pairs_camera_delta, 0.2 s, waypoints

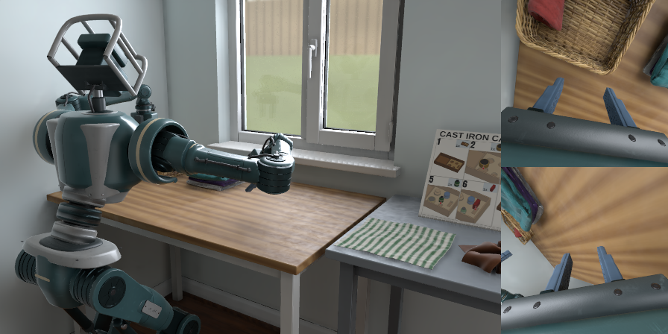R -14 53 1544, -52 59 62, 37 81 -45, 42. L -448 -113 1933, 1 97 25, 90 10 -43, 65. Base. Camera 1291, -1 -97 -24

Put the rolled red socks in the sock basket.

R: position x=+0 y=+0 z=+0 | L: position x=+13 y=+1 z=-29 rotation rx=-0.1 ry=-3.4 rz=-1.1 | base forward=+0 left=+0 turn_left=+0.0
